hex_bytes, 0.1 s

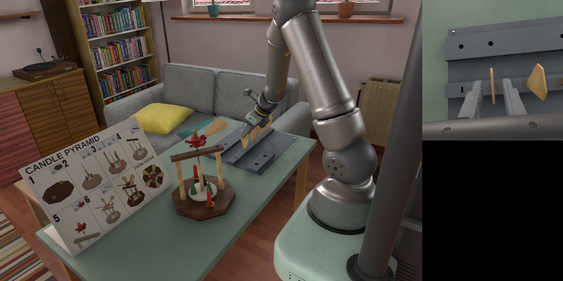R 99 549 1042, -43 86 29, 61 4 79, 28. Base. Camera 642, -4 48 88, 100 7 0

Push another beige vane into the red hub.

80480183D800800800BF5800800800
